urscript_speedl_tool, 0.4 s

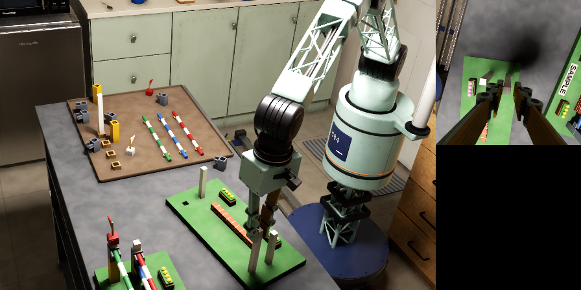R 184 945 981, 0 100 0, -81 0 -59, 25. Base. Camera 1122, 5 58 82, 100 -9 0

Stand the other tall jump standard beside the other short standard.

speedl(in_tool([-0.014, 0.000, -0.084, 0.00, 0.00, 0.00]), a=5)
rq_move(219)
set_base([0.000, 0.000, 0.000])
